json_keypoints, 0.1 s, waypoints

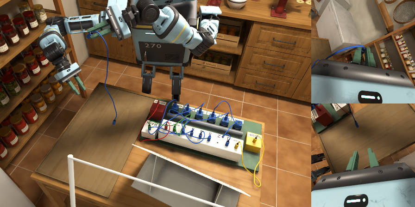R 484 -369 179, 34 52 -78, 84 -54 1, 29. L 572 -220 550, 41 -88 -24, -60 -46 66, 13. Base. Camera 1320 56 1023, -68 -5 -73, -8 100 1
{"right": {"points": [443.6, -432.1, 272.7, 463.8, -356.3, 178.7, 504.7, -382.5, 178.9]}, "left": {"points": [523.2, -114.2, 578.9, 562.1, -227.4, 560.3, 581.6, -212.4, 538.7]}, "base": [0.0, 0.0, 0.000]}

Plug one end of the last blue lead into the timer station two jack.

{"right": {"points": [443.2, -433.0, 272.5, 463.9, -356.8, 179.0, 504.7, -382.9, 179.3]}, "left": {"points": [524.4, -113.5, 578.6, 565.8, -224.3, 556.2, 577.8, -215.4, 543.0]}, "base": [0.1, 0.2, 0.000]}
